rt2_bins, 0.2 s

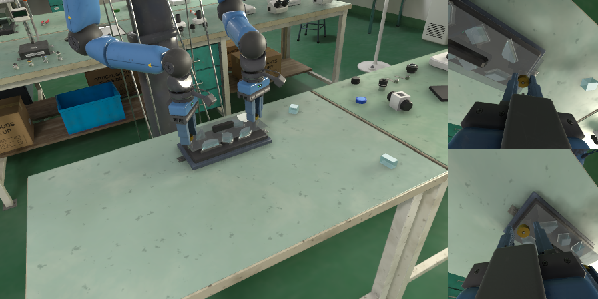R 275 -129 73, 0 0 -100, -60 80 0, 43. L 319 91 74, 0 0 -100, -14 99 0, 24. Base. Camera 1024 -517 596, -68 46 -57, 60 79 -7

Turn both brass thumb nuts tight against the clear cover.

0 128 128 128 128 128 128 138 128 128 128 128 128 67 215 128 128 128
